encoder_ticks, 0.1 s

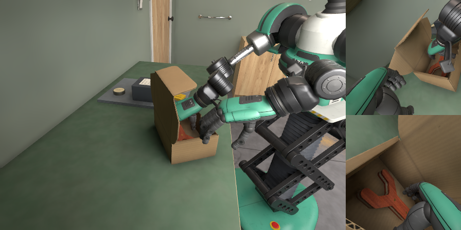R joints 58 13 -63 92 7 -100 49, 550 -30 20, 1 -34 -94, 100 0 1, 92, tips 15 -7 125, 21 99 126, 4 102 125, -13 99 122, -28 98 106. L joints 40 59 -22 117 69 -64 2, 531 207 152, 17 -11 -98, -80 57 -20, 50, tips 15 -15 124, 21 -80 125, 4 -80 126, -12 -80 122, -28 -82 110. Torso joints 212. Base. Camera 747 515 425, -26 -82 -51, -96 29 2
2713,2192,1332,3097,2129,915,2607,92,15,-7,125,21,99,126,4,102,125,-13,99,122,-28,98,106,2508,2716,1800,3380,2831,1319,2073,50,15,-15,124,21,-80,125,4,-80,126,-12,-80,122,-28,-82,110,212,0,0,2048

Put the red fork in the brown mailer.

2714,2192,1332,3097,2129,915,2606,94,15,-6,125,21,100,125,4,106,125,-12,100,121,-28,99,105,2508,2716,1800,3380,2831,1319,2073,50,14,-14,124,21,-80,125,4,-80,126,-12,-81,122,-28,-82,110,212,0,0,2048
